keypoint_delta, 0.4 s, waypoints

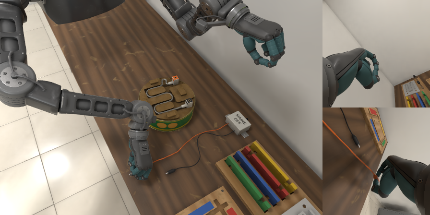R -74 792 323, -45 84 -30, 53 -1 -85, 3, tips 18 34 107, 18 57 108, 7 45 62, -10 43 55. L 280 401 441, 45 76 -46, -46 64 62, 0, tips 17 -41 104, 23 -50 106, 7 -44 66, -10 -42 59. Base. Camera 826, 2 79 61, 100 -3 0

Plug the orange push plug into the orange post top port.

R507454517541522513534520519t501510494i502490494m500500500r500500500 L500500500497503503501497497t501495497i499504497m500499496r500499497 B500500500
